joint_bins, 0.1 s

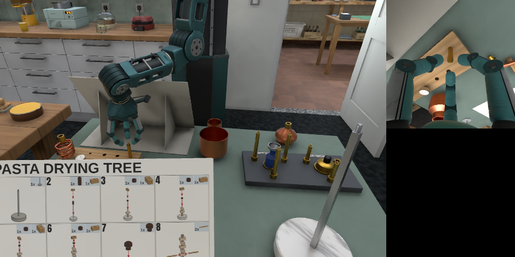R joints 44 4 83 -35 -109 -62, 243 -240 97, 0 0 -100, 97 23 0, 29, tips 0 -23 152, 20 11 153, -19 11 153. Torso joints 836. Base. Camera 935 -8 550, -86 -2 -51, -2 100 -1

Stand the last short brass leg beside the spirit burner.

128 129 121 129 133 132 38 128 130 127 125 126 127 131 126 127 128 128 128 128
